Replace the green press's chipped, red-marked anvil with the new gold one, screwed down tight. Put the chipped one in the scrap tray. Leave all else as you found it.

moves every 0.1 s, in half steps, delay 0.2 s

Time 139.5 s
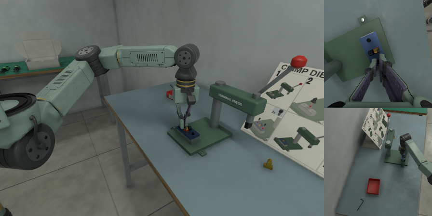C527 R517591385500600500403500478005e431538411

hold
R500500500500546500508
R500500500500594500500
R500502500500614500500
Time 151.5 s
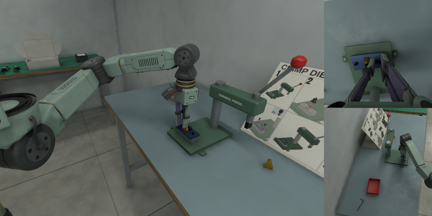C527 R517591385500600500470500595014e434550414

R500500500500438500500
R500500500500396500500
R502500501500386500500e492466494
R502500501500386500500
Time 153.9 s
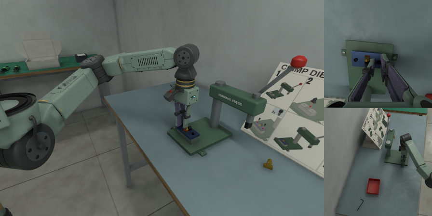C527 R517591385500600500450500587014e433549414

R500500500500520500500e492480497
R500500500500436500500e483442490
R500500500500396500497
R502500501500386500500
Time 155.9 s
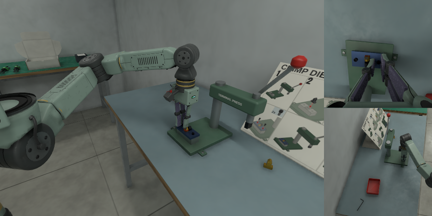C527 R517591385500600500450500587014e433547413

R500500500500518500500
R500500500500438500500
R502500501500396500497
R502500501500388500500
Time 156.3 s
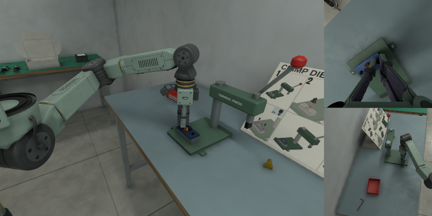C527 R517591385500600500503500600007e434551414

R502500501500386500500
R500500500500386500500
R500500500500386500500
R502500501500388500500
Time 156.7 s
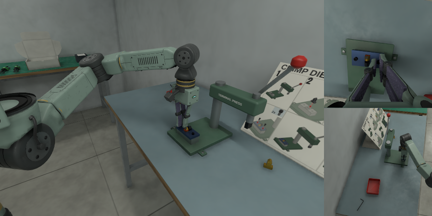C527 R517591385500600500431500572006e433545413

R500500503498388499500
R499500502498396499500
R499500502500434500500
R500500500500478500500
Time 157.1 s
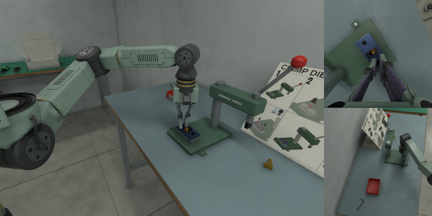C527 R517591385500600500400500497006e431539411

hold
hold
R498500503500544500508
R497500505500588500500
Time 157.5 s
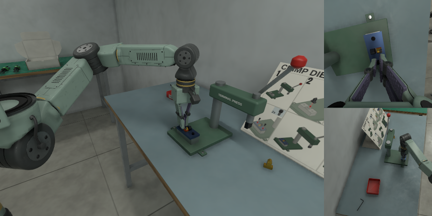C527 R517591385500600500405500468006e431537411

R499502509500604500500
R504502508500604500500
R506500502502606501500
R507500497503606500492
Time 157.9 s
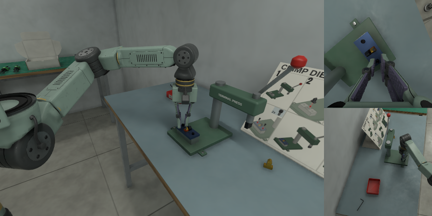C527 R517591386500600500402501517014e431541412

R506500495500604500500
R503502495500592500500
R501500498500514500500
R498500503500436500500e491476496
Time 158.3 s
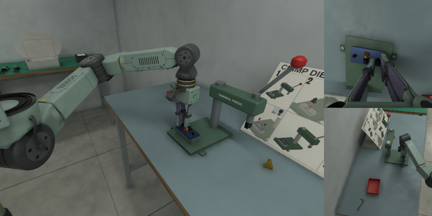C527 R518591386500600500443500582011e434547413

R497500505500396500500
R495500504500386500496
R493500503500386500500
R493500503500388500500
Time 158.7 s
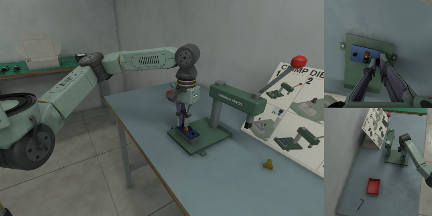C527 R518591387501600500424500565009e433545413

R494498501500388500500
R493498500500386500500e493484495
R494498498500386500500e494498501
R495498497498394499500
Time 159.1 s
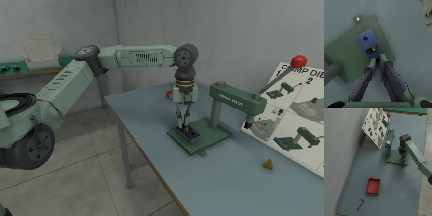C527 R517592387500600500401500486009e430538411

R498498496498434499500
hold
hold
R500498500500500500500
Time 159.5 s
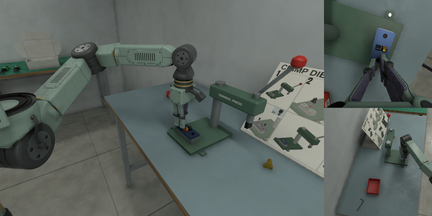C527 R516592386501600500433501426009e429536411

R500496500
hold
R500494500
hold
hold
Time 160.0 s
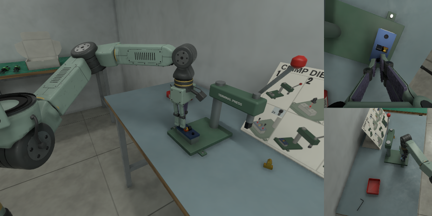C527 R516591386501600500434501425009e429536411

R500500500
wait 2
R500502500
R500504500500500500510
R500504500500500500505
hold
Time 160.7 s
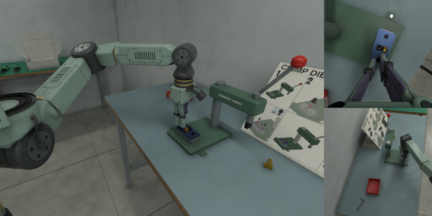C527 R516591386500600500434500425009e429536411

hold
R500498500
R500484500
R502472497
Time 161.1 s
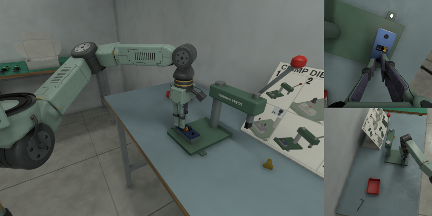C527 R516591386500600500434500425014e429536411

R510472483500504500500
R520480468500508500500
R534490448500512500500e553520494
R541498439500512500500e565528492
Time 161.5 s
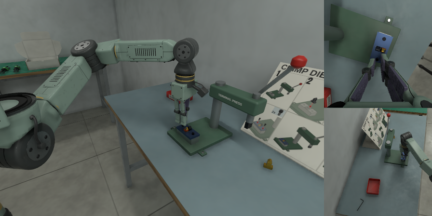C527 R517586384501600500433500426014e430534410

R533512450500510500500e550520492
R517522473500506500500
R505528489
R502528497
